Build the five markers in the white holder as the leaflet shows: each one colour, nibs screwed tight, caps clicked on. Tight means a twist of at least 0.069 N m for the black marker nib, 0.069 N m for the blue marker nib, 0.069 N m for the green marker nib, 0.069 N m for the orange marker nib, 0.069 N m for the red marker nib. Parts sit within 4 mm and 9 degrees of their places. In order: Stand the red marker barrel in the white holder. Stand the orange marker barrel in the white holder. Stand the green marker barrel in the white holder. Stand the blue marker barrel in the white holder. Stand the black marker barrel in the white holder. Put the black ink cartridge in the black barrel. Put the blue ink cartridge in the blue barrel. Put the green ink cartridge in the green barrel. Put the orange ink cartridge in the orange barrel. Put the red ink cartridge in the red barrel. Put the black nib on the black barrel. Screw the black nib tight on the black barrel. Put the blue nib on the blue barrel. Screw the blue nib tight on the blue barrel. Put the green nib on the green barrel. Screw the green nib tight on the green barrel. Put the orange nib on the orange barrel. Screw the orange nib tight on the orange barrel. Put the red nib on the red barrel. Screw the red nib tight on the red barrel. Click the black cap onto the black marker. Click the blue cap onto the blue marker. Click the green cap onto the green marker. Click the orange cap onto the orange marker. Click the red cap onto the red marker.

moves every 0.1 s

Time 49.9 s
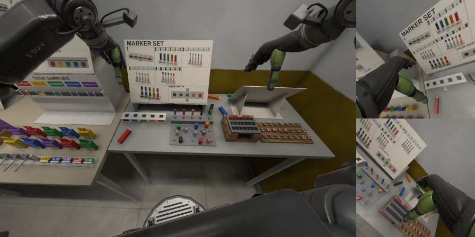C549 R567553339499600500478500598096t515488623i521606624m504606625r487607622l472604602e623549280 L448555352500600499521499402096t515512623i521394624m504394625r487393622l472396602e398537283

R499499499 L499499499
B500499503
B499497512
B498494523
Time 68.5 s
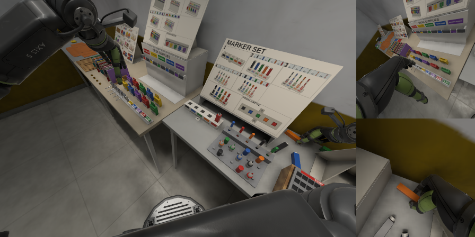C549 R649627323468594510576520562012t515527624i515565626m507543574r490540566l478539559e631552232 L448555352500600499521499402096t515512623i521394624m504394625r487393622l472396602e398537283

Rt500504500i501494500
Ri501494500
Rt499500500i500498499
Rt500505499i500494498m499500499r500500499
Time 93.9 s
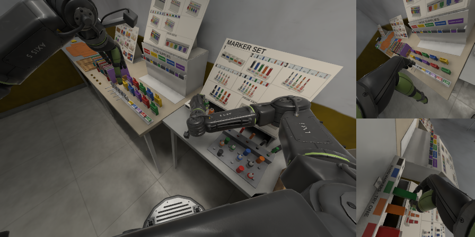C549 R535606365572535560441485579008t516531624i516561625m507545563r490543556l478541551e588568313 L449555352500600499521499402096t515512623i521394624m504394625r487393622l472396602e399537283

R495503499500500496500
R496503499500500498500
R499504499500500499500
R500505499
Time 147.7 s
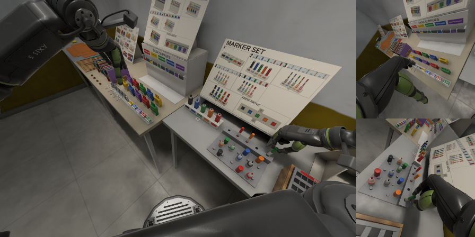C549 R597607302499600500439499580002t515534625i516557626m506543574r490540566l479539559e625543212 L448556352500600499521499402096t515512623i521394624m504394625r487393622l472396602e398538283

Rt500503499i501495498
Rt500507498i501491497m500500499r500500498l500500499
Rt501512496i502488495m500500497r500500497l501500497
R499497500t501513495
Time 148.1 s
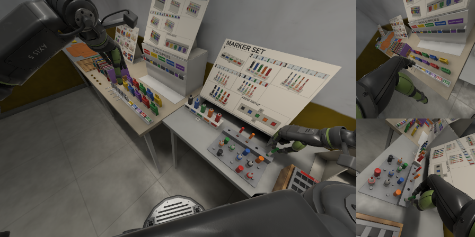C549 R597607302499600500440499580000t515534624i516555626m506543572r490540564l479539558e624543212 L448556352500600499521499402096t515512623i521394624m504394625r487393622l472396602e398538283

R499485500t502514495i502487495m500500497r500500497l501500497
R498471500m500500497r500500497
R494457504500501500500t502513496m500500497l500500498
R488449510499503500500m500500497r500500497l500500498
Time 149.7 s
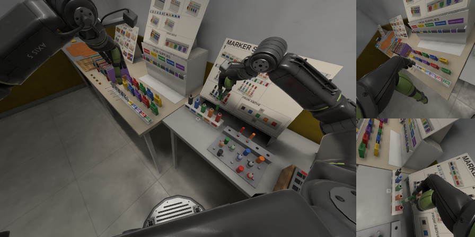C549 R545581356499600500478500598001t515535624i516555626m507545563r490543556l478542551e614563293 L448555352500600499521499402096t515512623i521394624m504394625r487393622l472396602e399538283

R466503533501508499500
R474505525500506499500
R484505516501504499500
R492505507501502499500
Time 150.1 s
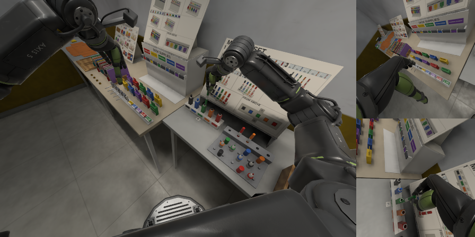C549 R536584366500600500486500599001t515535624i516555626m507546563r490543556l478542551e601566306 L449555352500600499521499402096t515512623i521394624m504394625r487393622l472396602e399538283

R497502502
hold
hold
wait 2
R499500499501500500500
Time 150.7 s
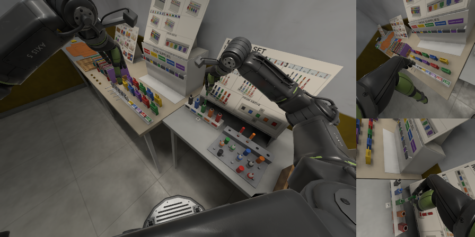C549 R535584366500600500486500599001t515535624i516555626m507546563r490543556l478542551e600567306 L449555352500600499521499402096t515512623i521394624m504394625r487393622l472396602e399538283

R499502500502500500500
R500503500502500500500
R500503499
R500502499
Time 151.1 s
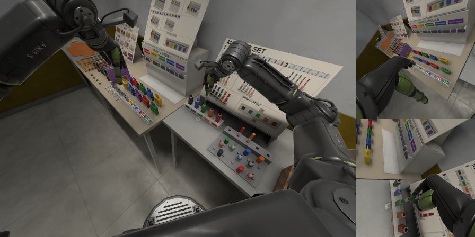C549 R535586367500600502486498599001t515535624i516555626m507546563r490543556l478542551e600567306 L449555352500600499521499402096t515512623i521394624m504394625r487393622l472396602e399538283

R499503499
R499504499
R499504498
R500504498
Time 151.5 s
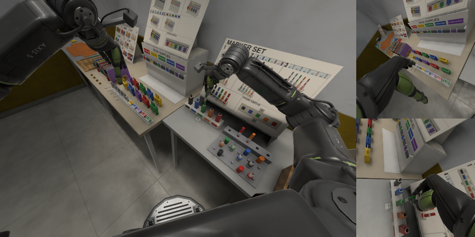C549 R535588367500600502486498599001t515535624i516555626m507546563r490543556l478542551e601568305 L449555352500600499521499402096t515512623i521394624m504394625r487393622l472396602e399538283

R500504499
hold
hold
hold
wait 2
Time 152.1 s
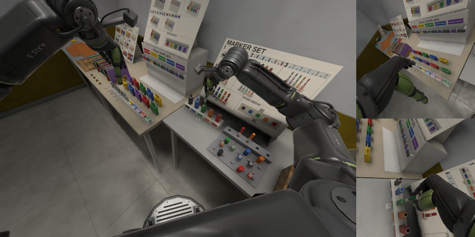C549 R535589367500600502486498599001t515535624i516555626m507546563r490543556l478542551e601569305 L449555352500600499521499402096t515512623i521394624m504394625r487393622l472396602e399538283

R499498498t503513496
hold
hold
R500505499
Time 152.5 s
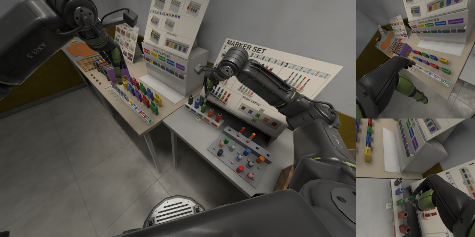C549 R535589367500600502486497599001t516534624i516555626m507546563r490543556l478542551e601569305 L449555352500600499521499402096t515512623i521394624m504394625r487393622l472396602e399538283

R500512499
R500518498
R499521498
R499523499
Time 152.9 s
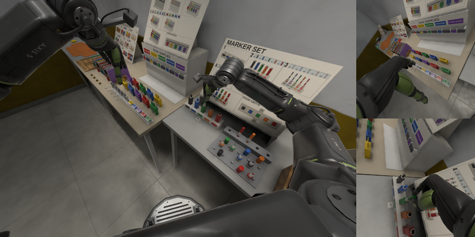C549 R535598366500600502486498599001t516534624i516555626m507546563r490543556l478542551e602572303 L449555352500600499521499402096t515512623i521394624m504394625r487393622l472396602e399538283

R500522499
R500517499
R499511499
R499506499
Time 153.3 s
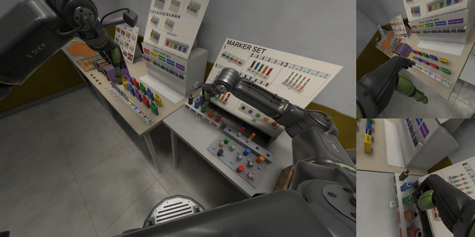C549 R535605366500600502486498599001t516534624i516555626m507546563r490543556l478542551e602575301 L449555352500600499521499402096t515512623i521394624m504394625r487393622l472396602e399538283

R500503499
hold
hold
hold
Rt501507498i501494498
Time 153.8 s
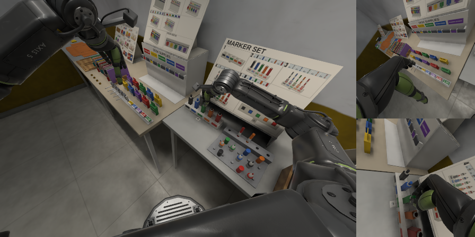C549 R535606366500600502486498599001t516534624i516555626m507546563r490543556l478542551e603576301 L449555352500600499521499402096t515512623i521394624m504394625r487393622l472396602e399538283

Rt499500500i500499500
Rt500498500i500502500
Rt500496500i499504500
Rt500492500i499511499m500500502r500499502l500499501
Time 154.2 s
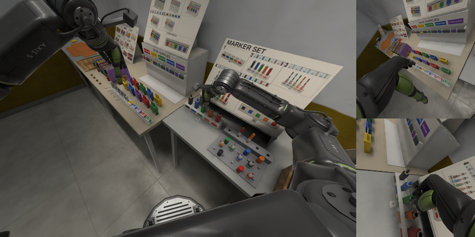C549 R535606366500600502486498599006t515531624i516558626m507546563r490543556l478542551e603576301 L449555352500600499521499402096t515512623i521394624m504394625r487393622l472396602e399538283

Rt500492500i499511499m500498506r500496503l501498505
Rt500497500i500507500m500499504r500499505l500499503
Ri500502500m500499506r500499504l501498505
R502493496t500502500i500499500m500501504r500501505l501499504
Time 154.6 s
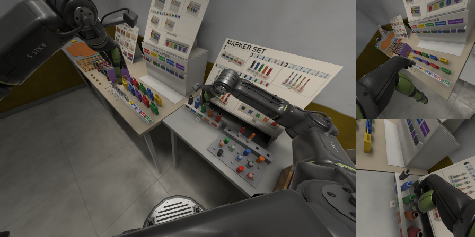C549 R535606366500600502486498599015t515526624i515568625m507544568r490541560l478540555e603576301 L449555352500600499521499402096t515512623i521394624m504394625r487393622l472396602e399538283

R506482491500498500500
R516477481500493500500m500500502r500500503l500500502e521485486
R529482467500488500500m499500502l500500502e539478467
R539489458499485500500r500500502
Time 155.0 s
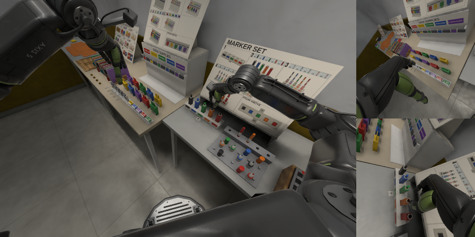C549 R545598356500600503474497597013t515527624i515567625m506544572r490541565l479539559e613569293 L449555352500600499521499402096t515512623i521394624m504394625r487393622l472396602e399538283

R542494455499484500500m500500502r500499501
R541497454499484500500
R540499454498484500500
R540500455498484500500
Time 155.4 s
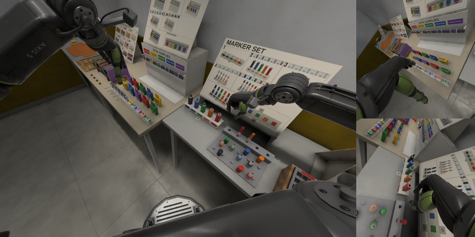C549 R563598336500600501452499587013t515527624i515567625m507544574r490540566l479539560e629551265 L448555352500600499521499402096t515512623i521394624m504394625r487393622l472396602e398538283

R541501456499484500500
R537502460499485500500e499461442
R531504466499488501500
R521505477500492501500
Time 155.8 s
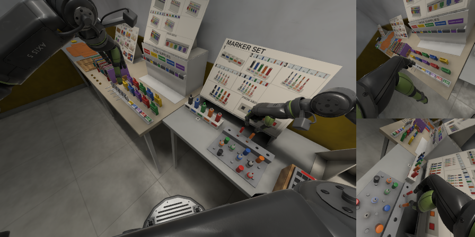C549 R577599322499600500437499577013t515527624i515567625m507544574r490540566l479539560e630534240 L448555352500600499521499402096t515512623i521394624m504394625r487393622l472396602e399538283

R513506487500495500500
R506504493
hold
hold
R499499499
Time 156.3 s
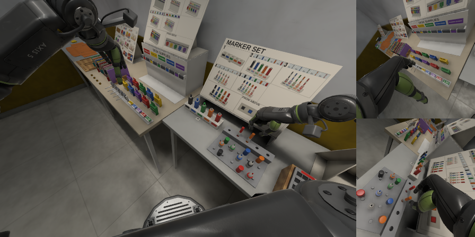C549 R581601318499600500433499574013t515527624i515567625m507544574r490540566l479539560e629533236 L448555352500600499521499402096t515512623i521394624m504394625r487393622l472396602e399538283

hold
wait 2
R499505499
R499511499500499500500
R499512499
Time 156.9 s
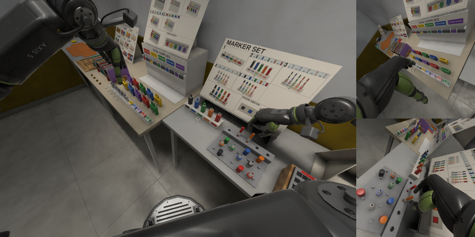C549 R581603318499600500433499574013t515527624i515567625m507544574r490540566l479539560e629533237 L448555352500600499521499402096t515512623i521394624m504394625r487393622l472396602e399538283

R499510499t500505500i500496500
R499506499
R499502499i500496500
Rt500504500i501495500
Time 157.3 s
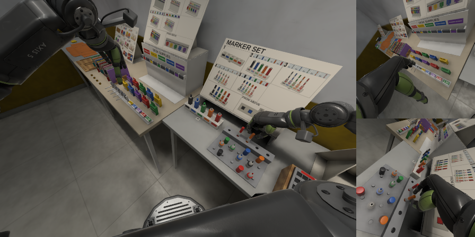C549 R581607318499600500433499574007t515532624i515563625m507544574r490540566l479539560e629533238 L448555352500600499521499402096t515512623i521394624m504394625r487393622l472396602e398538283

Rt500504500
Ri500495500
Rt500504500i500495500
Rt500501500i500498500
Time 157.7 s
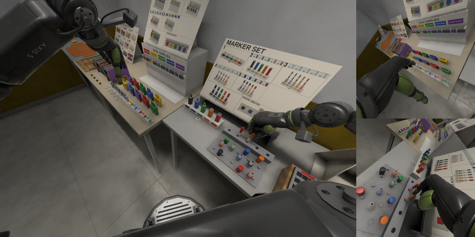C549 R581607318499600500433499574002t515535624i516559626m507544574r490540566l479539560e630533238 L448555352500600499521499402096t515512623i521394624m504394625r487393622l472396602e399538283

Rt500505498i501496498l500500499
R500497499t501509497i502492497m500499497r500501498l500500497
R500485499t501512496i502489496m500500497r500500497l501500497
R499471499m500500497r500500497
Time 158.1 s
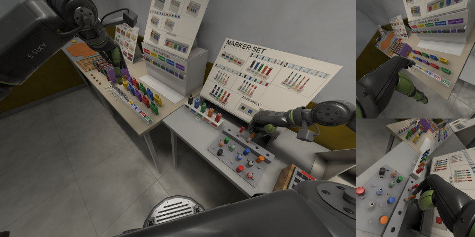C549 R581604319499600500433499574000t515536624i517557625m507544571r490540564l479539557e629533237 L448555352500600499521499402096t515512623i521394624m504394625r487393622l472396602e398538283

R497457501500502500500t501512496i501489496m500500497r500500497l501501498
R494447504499503500500m500500497r500500497l501500498
R487447511499507500500m500500497r500500497l500500498
R480453519500511500500m500500497r500500497l500500498
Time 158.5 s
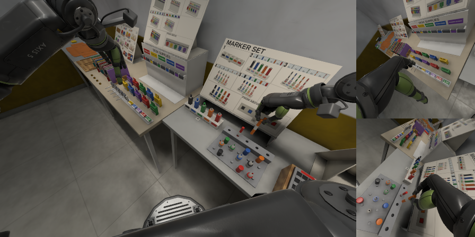C549 R578583322499600500437500578000t515536624i516557625m507544568r491540560l479540555e629532237 L448555352500600499521499402096t515512623i521394624m504394625r487393622l472396602e398538284

R475468525500514499500
R471483528500516499500m500500497r500501497l500501498
R471492529500516500500
R475498526501516501500e492567570
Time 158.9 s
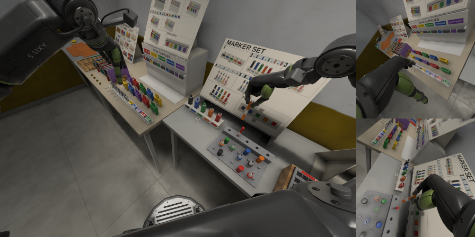C549 R567575333500600499456501590000t515536624i516557625m507544565r491541557l479541552e630544260 L448555352500600499521499402096t515512623i521394624m504394625r487393622l472396602e399538283

R478503524501515501500m500501498r499501499l500501499e481562563
R476504523501514500500e475541555
R470507527501517499500e467530556
R464510534501520499500r500502499
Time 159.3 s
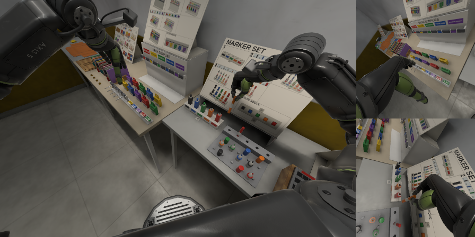C549 R556577345499600499479500598000t515536624i516557625m507545563r490542557l478542552e619564286 L448555352500600499521499402096t515512623i521394624m504394625r487393622l472396602e398538283

R465512533501519499500
R472512526501515499500
R483509516501510499500
R491507507501505499500
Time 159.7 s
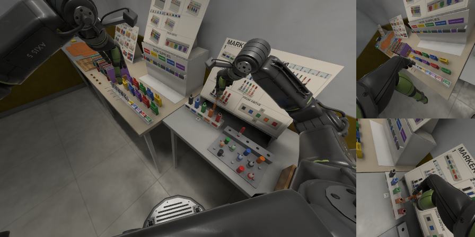C549 R544583357500600500502500600000t515536624i516557625m507545563r490543556l478542551e604571301 L449555352500600499521499402096t515512623i521394624m504394625r487393622l472396602e399537282

R497503502501502500500
R499501500
hold
hold
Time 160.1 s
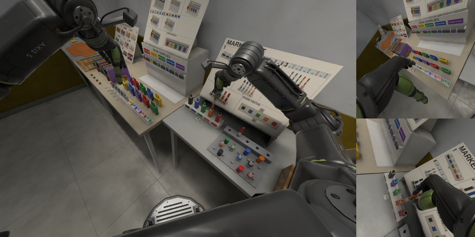C549 R543584358499600500504500600000t515536624i516557625m507545563r490543556l478542551e603572302 L448555352500600499521499402096t515512623i521394624m504394625r487393622l472396602e399537283

hold
hold
hold
R500500498501500500500
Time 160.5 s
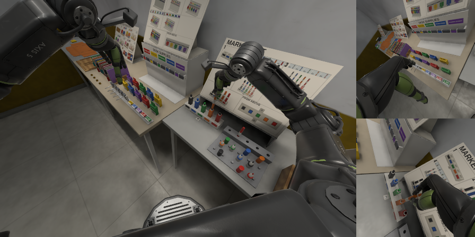C549 R544584358499600500504500600000t515536624i516557625m507545563r490543556l478542551e603572302 L449555352500600499521499402096t515512623i521394624m504394625r487393622l472396602e399538283

R500502498502500500500
R499503498502500500500
R499502498
R499502499
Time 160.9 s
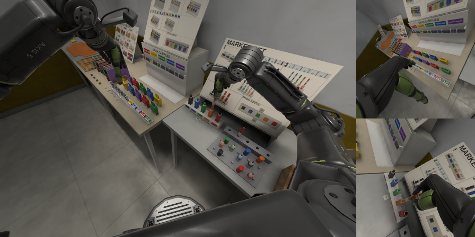C549 R544586358499600502504498600000t515536624i516557625m507545563r490543556l478542551e604572301 L449555352500600499521499402096t515512623i521394624m504394625r487393622l472396602e399538283

R499503499
R500505499
R500505499
R499504499
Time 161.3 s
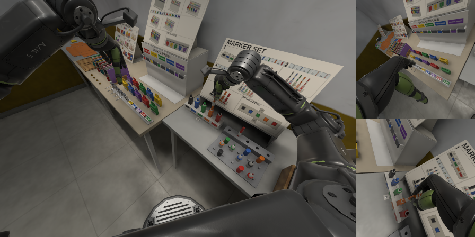C549 R544588358499600502504498600000t515536624i516557625m507545563r490543556l478542551e605573300 L449555352500600499521499402096t515512623i521394624m504394625r487393622l472396602e399538283

R499502499
hold
R500499498
hold
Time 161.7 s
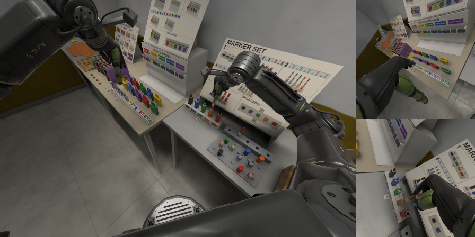C549 R544589358499600502504498600000t515536624i516557625m507545563r490543556l478542551e605574300 L449555352500600499521499402096t515512623i521394624m504394625r487393622l472396602e399538283

hold
R499503499
R499509499
R500515499
